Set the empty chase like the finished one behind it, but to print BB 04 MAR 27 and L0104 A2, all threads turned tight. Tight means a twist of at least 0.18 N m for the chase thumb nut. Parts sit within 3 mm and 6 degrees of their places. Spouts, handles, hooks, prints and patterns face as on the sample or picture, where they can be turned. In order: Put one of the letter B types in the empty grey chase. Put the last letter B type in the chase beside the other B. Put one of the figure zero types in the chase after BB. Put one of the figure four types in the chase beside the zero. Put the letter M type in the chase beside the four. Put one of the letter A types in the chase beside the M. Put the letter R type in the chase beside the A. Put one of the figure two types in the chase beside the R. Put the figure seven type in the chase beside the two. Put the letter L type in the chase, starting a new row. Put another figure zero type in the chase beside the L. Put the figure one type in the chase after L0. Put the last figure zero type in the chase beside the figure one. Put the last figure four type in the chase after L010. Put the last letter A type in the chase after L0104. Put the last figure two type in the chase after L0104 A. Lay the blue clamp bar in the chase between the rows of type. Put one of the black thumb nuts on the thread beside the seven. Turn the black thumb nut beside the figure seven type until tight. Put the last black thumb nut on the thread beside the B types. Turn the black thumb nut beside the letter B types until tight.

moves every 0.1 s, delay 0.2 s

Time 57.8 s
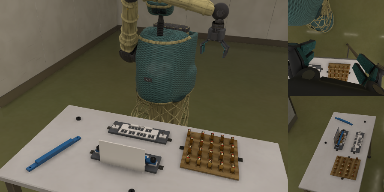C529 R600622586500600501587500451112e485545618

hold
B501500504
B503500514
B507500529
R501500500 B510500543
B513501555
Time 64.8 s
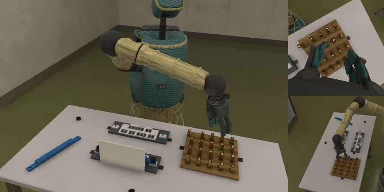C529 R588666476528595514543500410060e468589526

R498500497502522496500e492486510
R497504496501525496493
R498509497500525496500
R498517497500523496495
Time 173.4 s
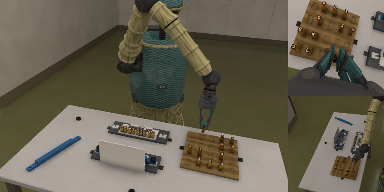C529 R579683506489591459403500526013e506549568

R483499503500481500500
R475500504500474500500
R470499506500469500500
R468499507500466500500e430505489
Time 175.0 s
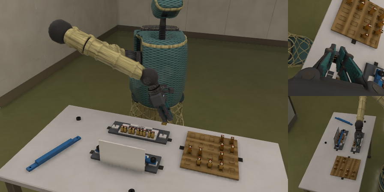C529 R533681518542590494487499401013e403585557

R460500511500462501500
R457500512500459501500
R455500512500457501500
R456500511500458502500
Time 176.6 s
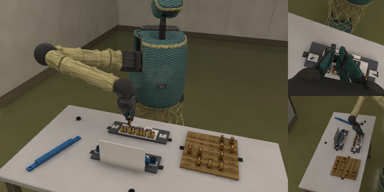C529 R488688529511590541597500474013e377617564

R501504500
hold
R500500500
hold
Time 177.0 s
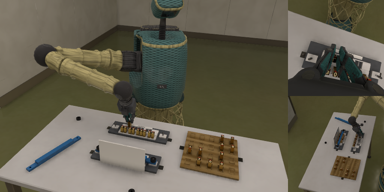C529 R488690529511591541597500474013e377618564

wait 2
R501500501500501500500
R501500501500502500500
hold
R500500500
hold
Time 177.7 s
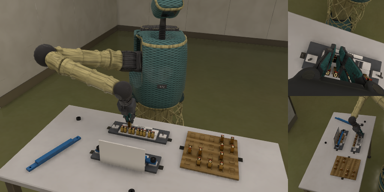C529 R488691529512591541596500472013e377619564

hold
R501500500
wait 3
R501500501
R501501501
R501503500
R501504500
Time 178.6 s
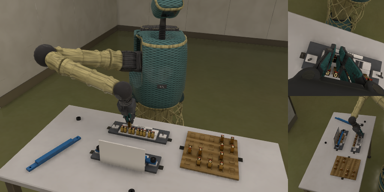C529 R488691529512591541596500472013e377619564

R501504500
R500504501
R500503501
R501502501
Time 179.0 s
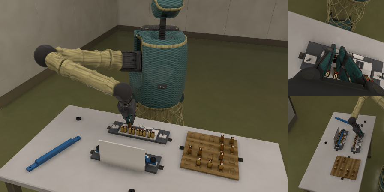C529 R488693529512590541596500472013e377619563

hold
hold
R501503501500500500513
hold
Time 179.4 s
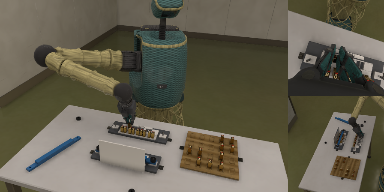C529 R488693529512591541596500472013e377619563

hold
R500499500
R500496500
R500491500
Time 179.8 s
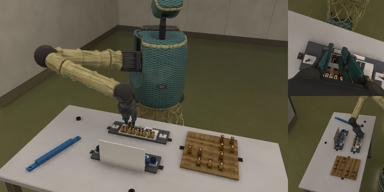C529 R488694530512591541596500472026e377620563

R501484500
R503476499500501500500
R507477497500503500500
R512486493500505500500
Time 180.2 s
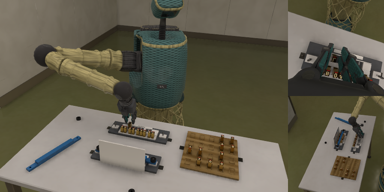C529 R488690529512591541596500472026e377618564

R518495487500508500500
R525499481500512500500
R533500476500515500500
R540499472500518500500
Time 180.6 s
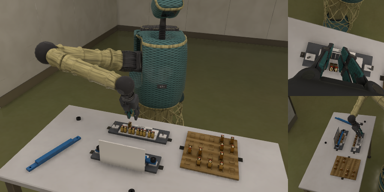C529 R493684526515591539594500465026e380614562

R546499468500521499503
R549500465500523499500
R552500461500525499500
R554500460500526499500
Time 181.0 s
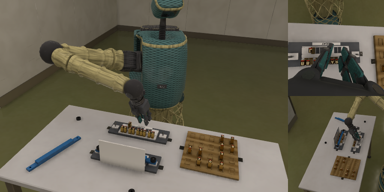C529 R509683514524591535582500442027e391610552

R555499459499526499500
R555499459499526500500
R555499459499526500500
R555500459499526499503
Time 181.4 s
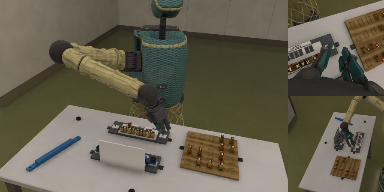C529 R532684497535591524555501417029e408605540

R553499459499526499500e551483484
R551499459499526499500e554481487
R549499462499524499500e553483490
R544500466499522499500
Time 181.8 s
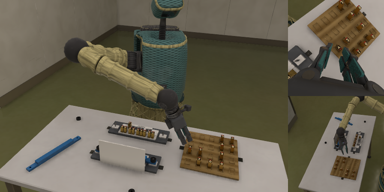C529 R555684479541591510520501402032e430599531

R537502470499519499500
R529504475499515500500
R522505482499511500500
R516505487499509500500
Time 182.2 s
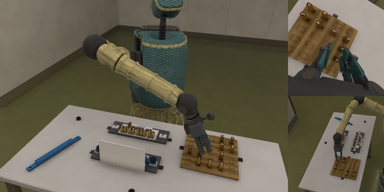C529 R573684464542591496489501401032e451594527

R511504492499506499500
R506503495499503500500
R502504498499502500500
R501503499
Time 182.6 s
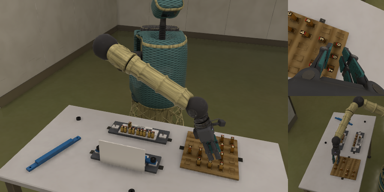C529 R581686458541591490476500403032e461593525

hold
hold
hold
hold
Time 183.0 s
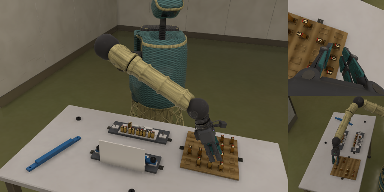C529 R582687457541591489474500403032e463593525

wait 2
R500503500
R500507500500501500500
R500510500
R501510500500501500500
R501509500
R500508500e503501499
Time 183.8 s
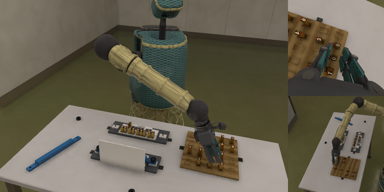C529 R582690457541591488473500404032e463593525

R500506500e503500500
R500503500
hold
R500500500500500500468
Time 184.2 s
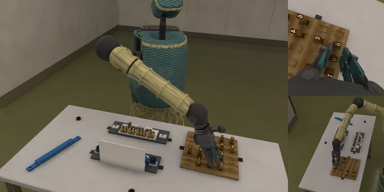C529 R582693457541591488473500404032e464594524

hold
hold
hold
hold
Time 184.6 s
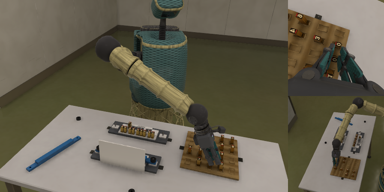C529 R582694457541591488473500404018e464594524

hold
R500494501
R500486501
R500475501
R499470501
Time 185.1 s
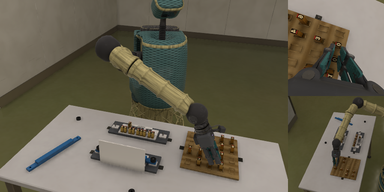C529 R582692457541591488473500404018e464594524

R496475503
R492486507
R486495512e486490508
R480499516e481489509
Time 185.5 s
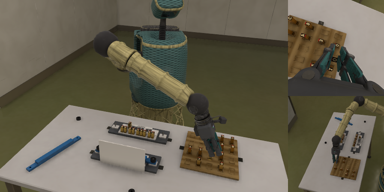C529 R580682458541591488472500404018e462590527

R472499521e473488512
R465499527e466487516
R460499531e461487520
R456500534501499501500e457487523
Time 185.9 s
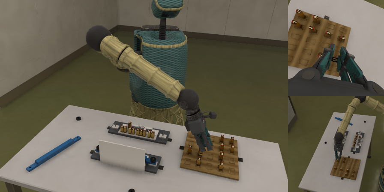C529 R571681466541590488472499404018e453585531

R452500537e454488526
R449500538e451489530
R448500540e450492532
R449500540e450495534
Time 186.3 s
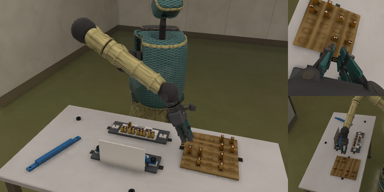C529 R551681481541591488473499404018e435579542

R449500540e450498536
R449500539501499501500e450501539
R449500539e449505541
R450501538e450509542
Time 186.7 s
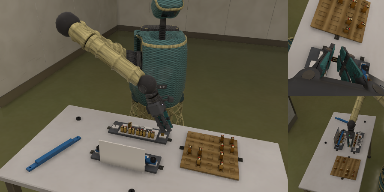C529 R529681498541590488473500404018e413576557

R454501535e453512541
R459500531e458514539
R466500526e465514534
R472500521500499501500e471514529
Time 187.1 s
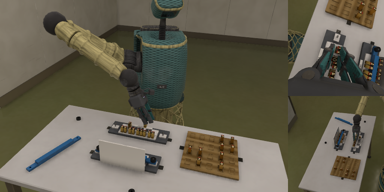C529 R509681514541590488473500404018e392580575

R479502515e479512522
R486503511e486509514
R491508507e491507507
R494512504e495505502
